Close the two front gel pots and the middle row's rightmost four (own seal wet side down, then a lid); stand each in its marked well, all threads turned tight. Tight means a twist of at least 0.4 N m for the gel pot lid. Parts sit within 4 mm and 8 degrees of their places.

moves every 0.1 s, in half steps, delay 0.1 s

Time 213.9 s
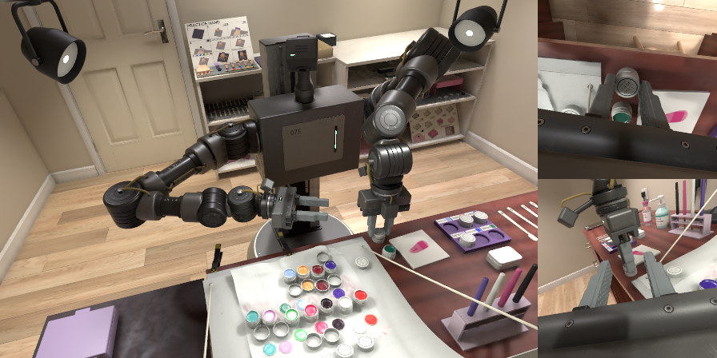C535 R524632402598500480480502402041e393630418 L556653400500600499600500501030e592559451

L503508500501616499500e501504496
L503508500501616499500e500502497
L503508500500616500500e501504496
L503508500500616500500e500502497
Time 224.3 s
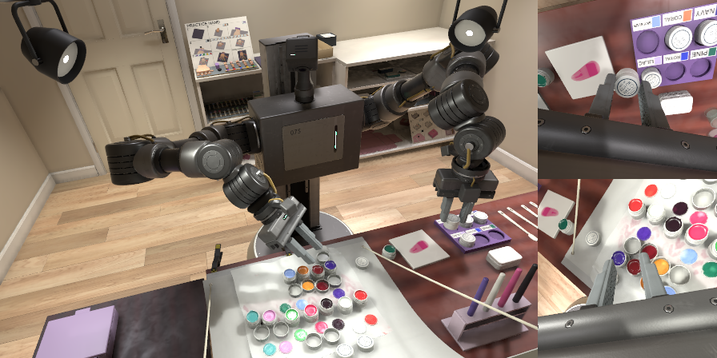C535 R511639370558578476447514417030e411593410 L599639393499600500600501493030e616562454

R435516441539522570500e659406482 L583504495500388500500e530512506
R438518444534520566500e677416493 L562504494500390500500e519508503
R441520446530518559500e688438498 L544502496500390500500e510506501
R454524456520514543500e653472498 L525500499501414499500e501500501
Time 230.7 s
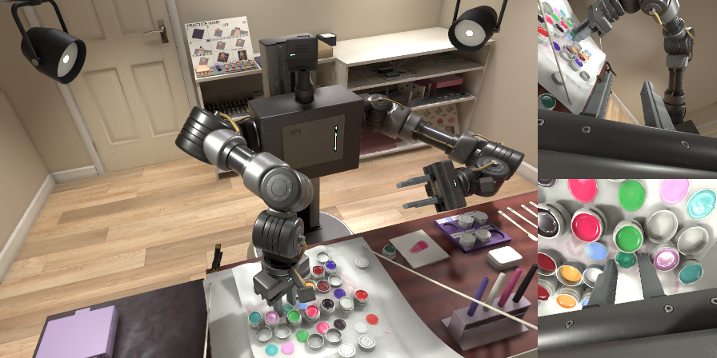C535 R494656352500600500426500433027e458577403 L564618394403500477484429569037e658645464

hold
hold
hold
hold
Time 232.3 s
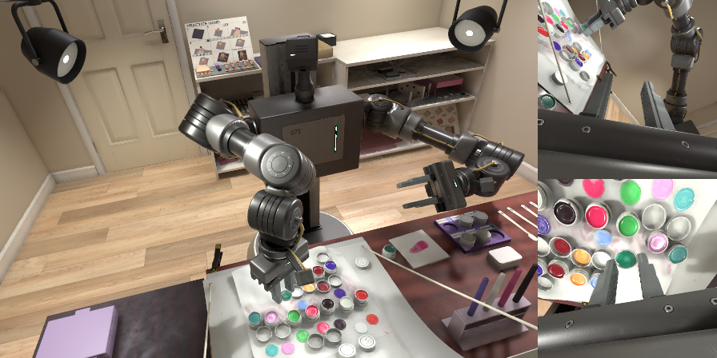C535 R495644353501600501426501433026e461571407 L564618394403500477484429569037e658645464

R557450538514532461500e437492507
R566454546522540449500e408512500
R573460553530546443500e390540487
R575466554535544443500
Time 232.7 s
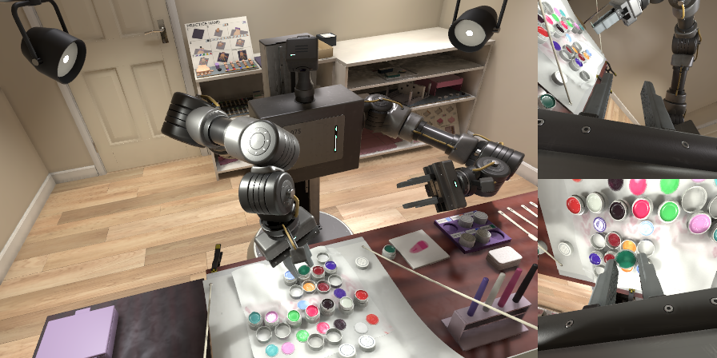C535 R507633361530595508417530454026e451569408 L564619394403500477484429569037e658645464

R575470554540542444500
R575472557543540444500
R575474557547536445500
R572474557550532445500
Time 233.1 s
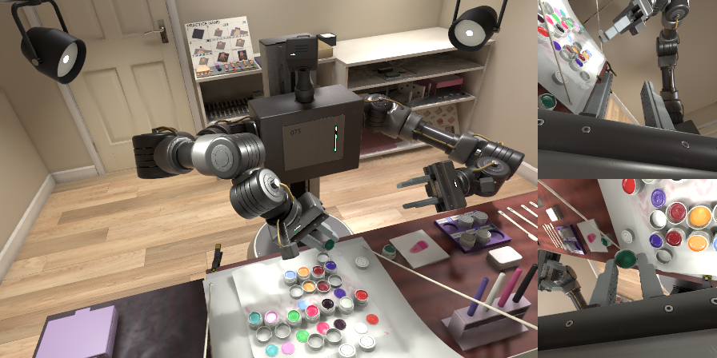C535 R522628372566574517427567491026e431586403 L564619394403500477484429569037e658645464

R571474556554528446500
R571472556557524446500
R571472553560520449500
R573472550563514449500
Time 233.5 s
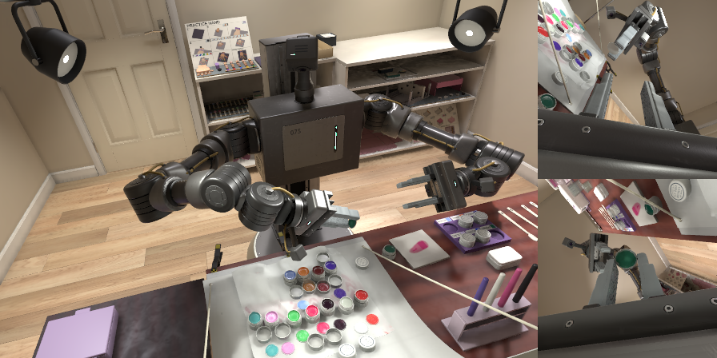C535 R536622383589538523456584531026e421611400 L564618394403500477484429569037e658645464

R573474545561510450500 L500500500
R570480536556506453500
R559486524541502467500
R548492516522500482500
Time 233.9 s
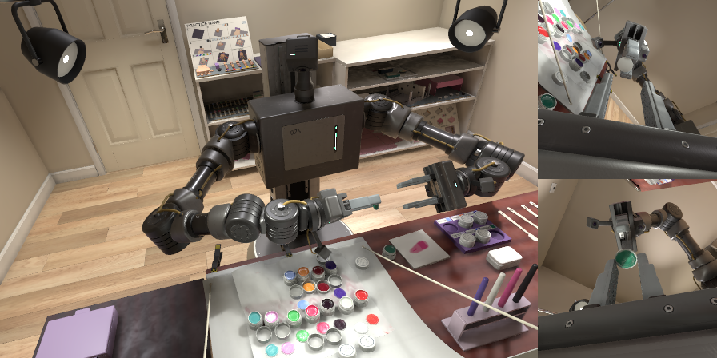C535 R550618392597499525484574566026e425636398 L564619394403500477484429569037e658645464

R530496508
hold
hold
hold
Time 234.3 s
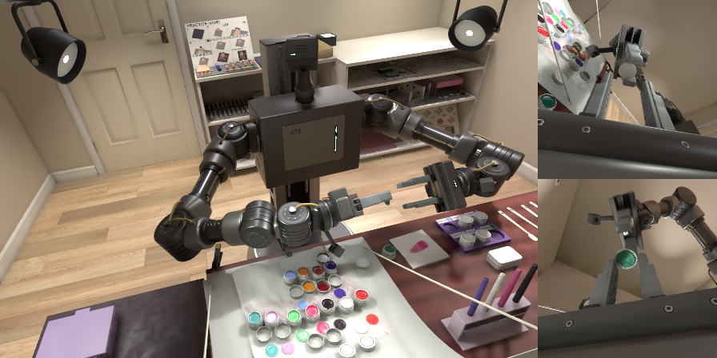C535 R555617393597493525487571570026e431642397 L564619394403500477484429569037e658645464

L476500494501498496500
L453498490503496494500
L446498488503498494500
L460500491
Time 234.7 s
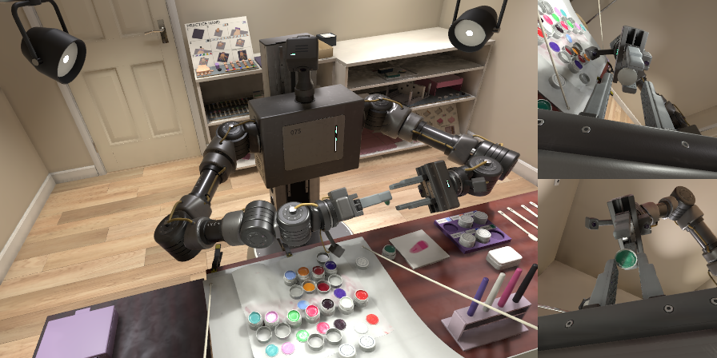C535 R555617393597493525487571570026e431642397 L558618393403503476481429568037e656644461

L481500494
hold
hold
L501498501500500500486
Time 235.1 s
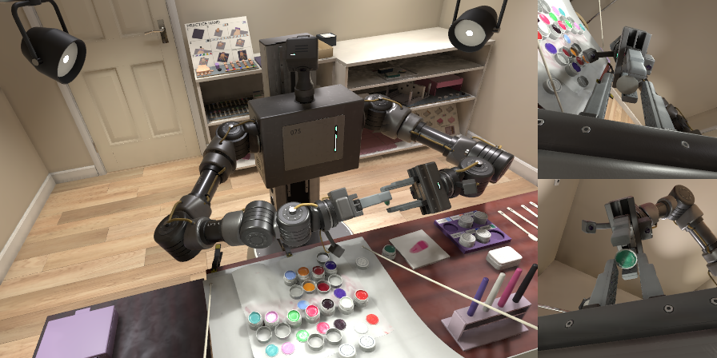C535 R555617393597493525487571570026e431642397 L554618391403504476480429568037e653644458

hold
hold
hold
hold
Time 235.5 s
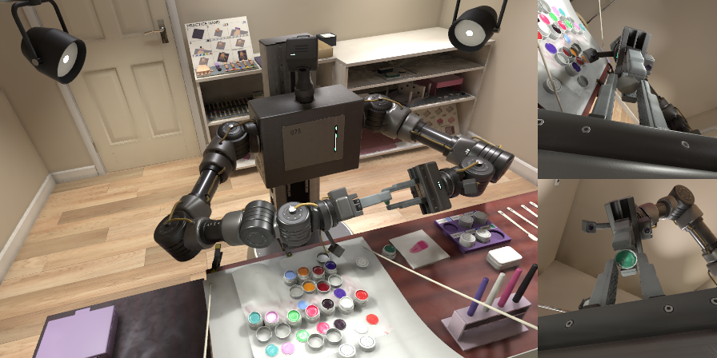C535 R555617393597493525487571570026e431642397 L554618391403504476480429568026e653643458

hold
L499500501500500500503
hold
hold
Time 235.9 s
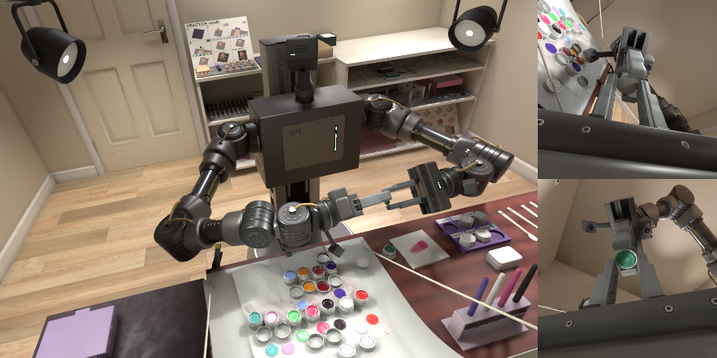C535 R555617393597493525487571570026e431642397 L554618392403504475480429568026e653643458

R500500500 L497500500
hold
L499500499
L500500500500500500495
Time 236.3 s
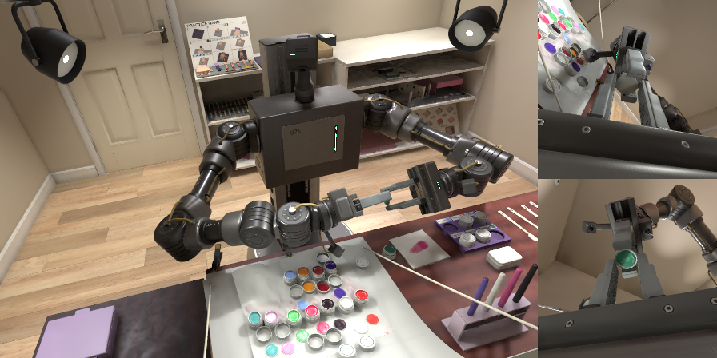C535 R555617393597493525487571570026e430642397 L554618392403504476480429568029e653644458

L500500500
hold
hold
hold
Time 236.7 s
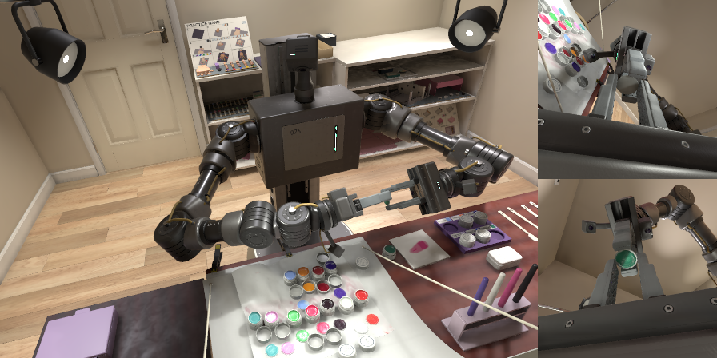C535 R555617393597493525487571570026e431642397 L554619391403504476480429568026e653644458

hold
R500500500500500500516
hold
hold
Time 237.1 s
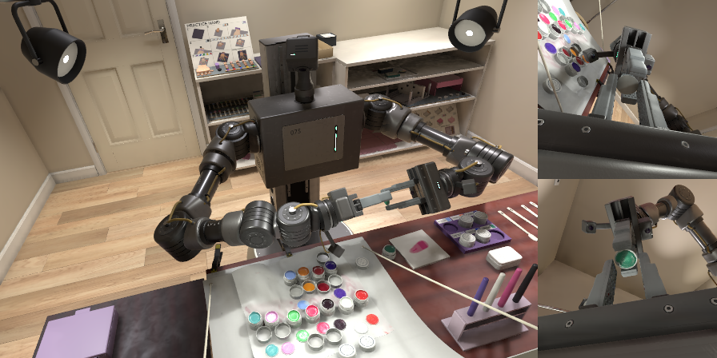C535 R555617393597493525487571570037e431642397 L554618391403504476480429568026e653644458

hold
R490500499
R471500496
R453504487500502503500 L509502502501500490500
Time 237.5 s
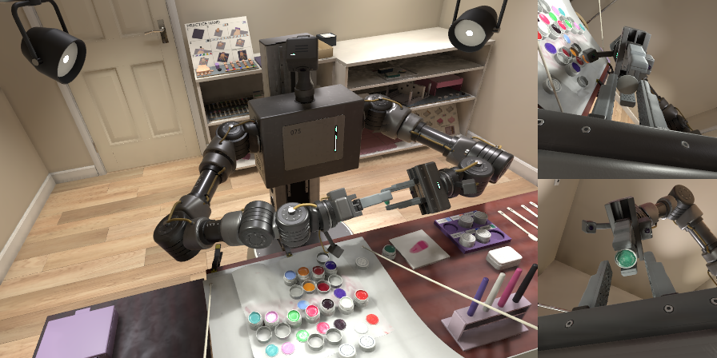C535 R554617393597493525487571570042e430642398 L554618391403504476480429568026e653644458

R442512477500502508500 L529508507504500474500
R443520473501506523500 L541516508509500454500
R445528472502512545500 L540528504515500438500
R445530472504518561491 L525536496519500428500e477350471
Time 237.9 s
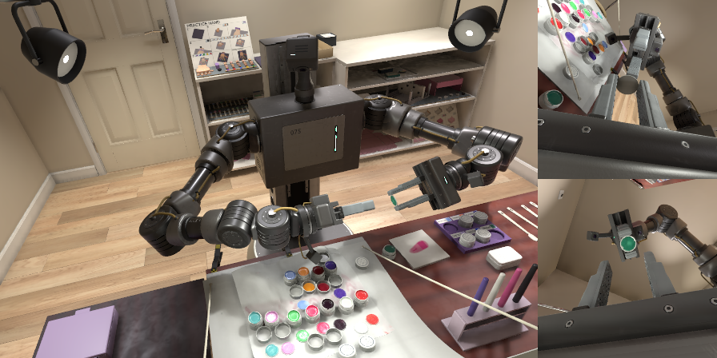C535 R543620388598503522482568571042e421640400 L560621392406525476465432565026e655634458

R441532470505520569500 L509540490519502423500
R439532472505520569500 L496540486517502421500e413338450
R435532471505520569500 L491538483519500423500e386332456
R435530471503520571500 L488536484517500421500e358330466
